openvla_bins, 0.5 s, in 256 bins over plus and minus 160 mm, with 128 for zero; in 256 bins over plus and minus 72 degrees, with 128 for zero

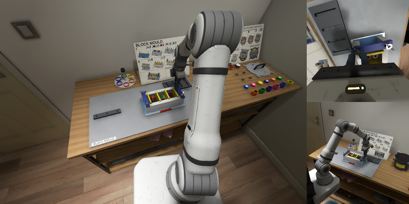R 154 -120 824, 1 64 77, 19 75 -63, 16. Base. Camera 678, 0 -63 -77

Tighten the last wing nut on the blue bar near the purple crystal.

128 128 128 128 128 128 71 128 128 128
